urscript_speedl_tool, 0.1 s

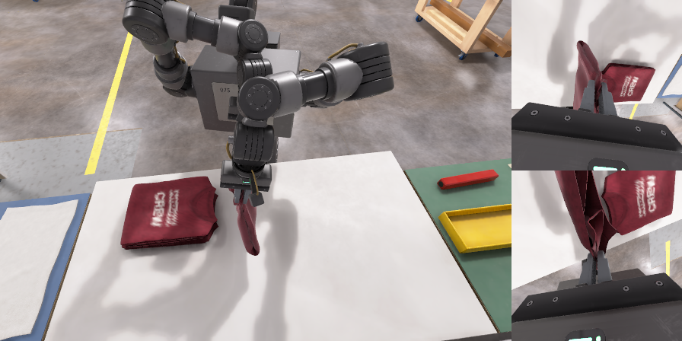R -51 566 583, -18 98 0, -98 -18 1, 6. L -53 566 353, -18 98 1, -98 -18 1, 9. Base. Camera 956, -2 79 62, 100 3 0

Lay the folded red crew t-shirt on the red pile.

speedl(in_tool([0.000, 0.000, 0.000, 0.00, 0.00, 0.00]), a=5) # right
rq_move(246) # right
speedl(in_tool([0.000, 0.000, 0.000, 0.00, 0.00, 0.00]), a=5) # left
rq_move(243) # left
set_base([0.000, 0.000, -0.05])
